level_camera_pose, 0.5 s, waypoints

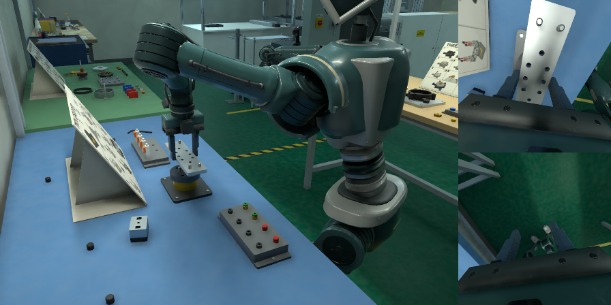R 154 450 1495, -1 100 0, 94 1 35, 58. L -129 443 957, -1 100 0, 90 1 43, 56. Base. Camera 556, 0 42 91, 100 -1 0
R538612624499600500594501535058 L468611489499600500590501543056 B500500500

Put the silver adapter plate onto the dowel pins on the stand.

R539612624499600500594501535058 L468614489499600500590501543046
